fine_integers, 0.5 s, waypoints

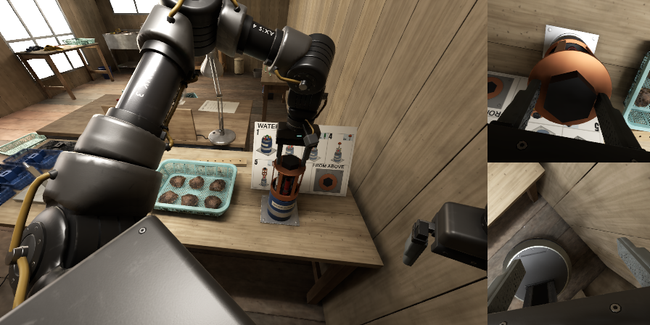R 369 -125 359, 19 -23 -95, 6 -97 25, 110. L 534 215 273, 0 0 -100, -52 85 0, 65. Head 40 41. Camera 115 54 632, 58 49 -65, 64 -76 0
36915,-12537,35889,28840,1272,2720,11000,53351,21548,27256,8528,-30232,-15,6480,7005,7115

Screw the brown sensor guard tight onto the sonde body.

36918,-12535,35916,28838,1269,2713,11000,53376,21521,27246,20834,-23512,-12,6480,7004,7115
